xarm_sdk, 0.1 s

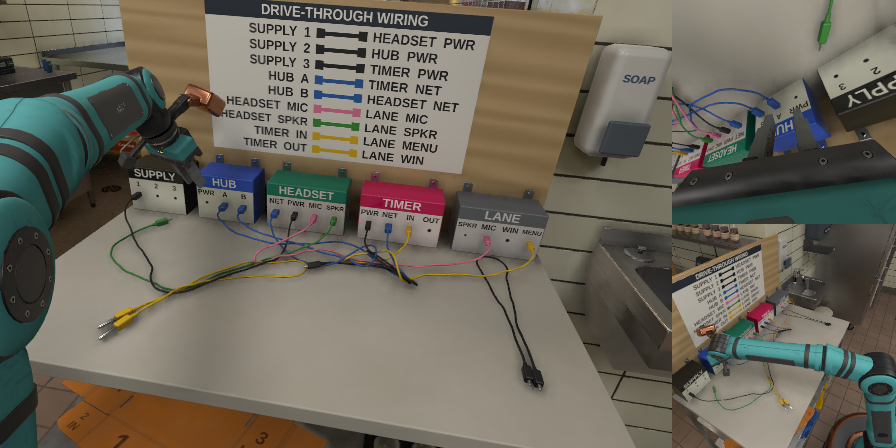R 885 -46 125, 39 -32 -86, 63 78 -1, 26. Base. Camera -28 -227 490, 88 -14 -46, -12 -99 6
arm.set_servo_cartesian([884.9, -45.6, 125.1, -179.6, 30.2, 141.1])
arm.set_gripper_position(199)
base.move(0.0, 0.0, 0.0)

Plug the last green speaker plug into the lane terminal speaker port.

arm.set_servo_cartesian([898.8, 12.9, 108.6, -179.6, 30.1, 136.1])
base.move(-0.1, 0.1, 0.0)
